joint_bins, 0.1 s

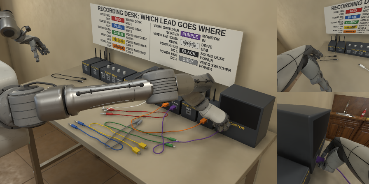R joints 84 58 -103 56 -115 62 -50, 797 -504 910, 44 -1 -90, -1 -100 0, 7, tips 16 35 134, 17 66 135, 7 49 67, -11 46 60. L joints 64 117 -63 123 -100 47 -96, 500 437 1094, 27 -32 -91, -77 -64 0, 104, tips 9 10 133, 25 -112 135, 6 -113 135, -11 -113 131. Torso joints 700. Base. Camera -206 -934 1609, 65 61 -45, 68 -73 0

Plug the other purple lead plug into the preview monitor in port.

128 128 128 129 128 128 128 19 128 128 128 128 128 128 128 128 128 128 128 128 128 128 128 128 128 128 128 255 128 128 128 128 128 128 128 128 128 128 128 128 128 128 128 128
